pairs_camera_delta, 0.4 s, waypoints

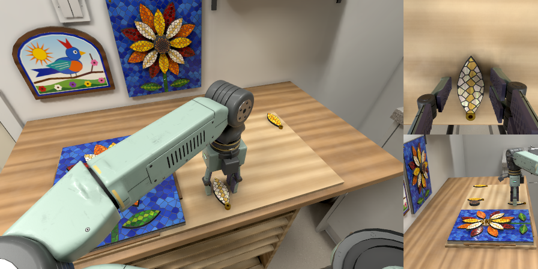R 47 130 548, 0 76 65, 95 -19 23, 52. Base. Camera 485, 1 -76 -65

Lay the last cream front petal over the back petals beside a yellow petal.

position x=+0 y=+0 z=-1 grip=-23 | base forward=+0 left=+0 turn_left=+0.0
